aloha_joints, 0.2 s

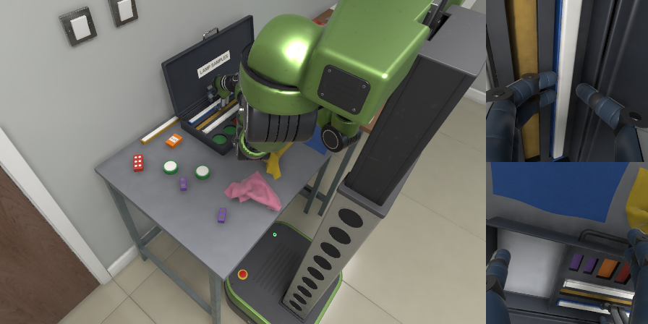R joints 18 -10 136 -31 -98 -140, 362 -369 951, 0 0 -100, -34 94 0, 126, tips 0 -75 146, 12 74 147, -12 74 147. L joints -48 28 63 -54 -53 -114, 602 -187 849, 38 0 -93, 93 -1 38, 21, tips 0 19 145, 12 -19 147, -12 -19 147. Torso joints 638. Base. Camera -123 614 1761, 36 -52 -77, -78 -62 5
[-0.830, 0.483, 1.096, -0.943, -0.929, -1.988, 0.17, 0.000, 0.019, 0.145, 0.012, -0.019, 0.147, -0.012, -0.019, 0.147, 0.307, -0.178, 2.378, -0.538, -1.708, -2.440, 1.00, 0.000, -0.075, 0.146, 0.012, 0.074, 0.147, -0.012, 0.074, 0.147, 0.638, 0.000, 0.000, 0.000]

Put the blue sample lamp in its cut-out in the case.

[-0.832, 0.471, 1.143, -0.919, -0.954, -2.024, 0.28, 0.000, 0.025, 0.145, 0.012, -0.027, 0.147, -0.012, -0.027, 0.147, 0.307, -0.178, 2.378, -0.539, -1.708, -2.440, 1.00, 0.000, -0.075, 0.146, 0.012, 0.074, 0.147, -0.012, 0.074, 0.147, 0.638, 0.000, 0.000, 0.000]
